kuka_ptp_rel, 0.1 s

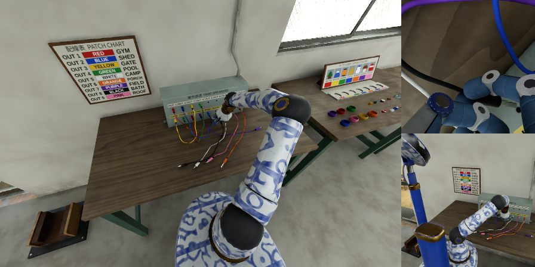R joints 53 52 48 91 -49 35 9, 632 -188 46, 38 1 -92, 92 6 38, 14, tips 0 28 101, 8 0 129, -8 0 130. Torso joints 484. Base. Camera 15 128 706, 63 -19 -75, -29 -96 0

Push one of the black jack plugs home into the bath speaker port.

PTP_REL {A1 -1.97, A2 0.83, A3 -0.33, A4 -3.55, A5 1.16, A6 4.11, A7 0.06}
GRIP(10.0)
